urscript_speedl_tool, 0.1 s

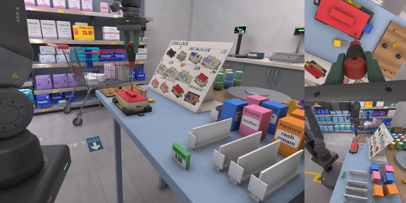R -83 42 749, 0 100 0, -87 0 49, 31. Base. Camera 266, 1 33 94, 100 -3 0

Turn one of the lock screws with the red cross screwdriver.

speedl(in_tool([0.000, 0.000, 0.000, 0.01, -0.01, -2.12]), a=5)
rq_move(255)
set_base([0.000, 0.000, 0.00])
